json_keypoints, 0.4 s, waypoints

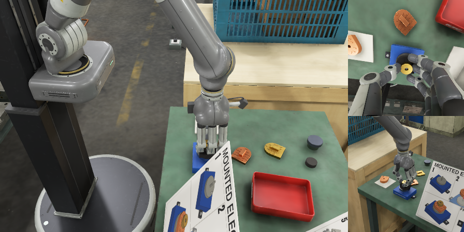R 536 -162 907, 0 -3 -100, 21 -98 3, 25, tips 0 -24 175, 30 13 175, 0 25 178, -30 13 175. Base. Camera 535 -819 1586, -12 74 -66, 99 14 -2
{"arm": {"points": [535.2, -158.3, 1026.8, 531.0, -139.6, 906.2, 540.4, -183.9, 907.6], "thumb": [0.0, -23.8, 175.1], "index": [30.3, 13.1, 174.9], "middle": [0.0, 24.9, 178.0], "ring": [-30.3, 13.1, 174.9]}, "base": [0.0, 0.0, 0.000]}

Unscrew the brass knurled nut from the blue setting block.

{"arm": {"points": [532.8, -162.7, 1026.7, 522.3, -157.7, 906.4, 549.0, -171.4, 907.2], "thumb": [0.0, -9.7, 170.0], "index": [30.3, 14.1, 174.9], "middle": [0.0, 11.8, 174.0], "ring": [-30.3, 14.2, 174.9]}}
